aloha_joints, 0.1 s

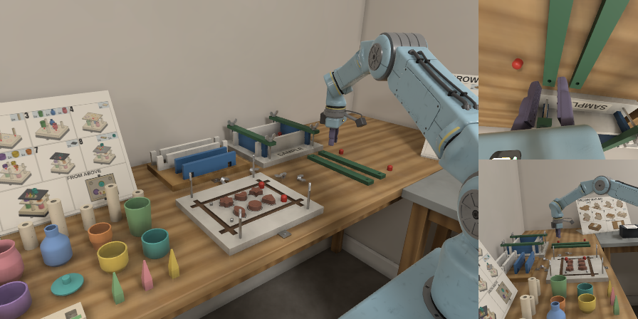R joints 31 62 2 55 -23 75 -73, 652 -340 865, 0 0 -100, -39 92 0, 26. Torso joints 498. Camera -42 525 1251, 75 -53 -39, -58 -82 -1
[0.536, 1.080, 0.036, 0.953, -0.401, 1.312, -1.278, 0.36, 0.498]

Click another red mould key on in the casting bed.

[0.578, 1.177, 0.042, 0.739, -0.455, 1.448, -1.450, 0.36, 0.498]
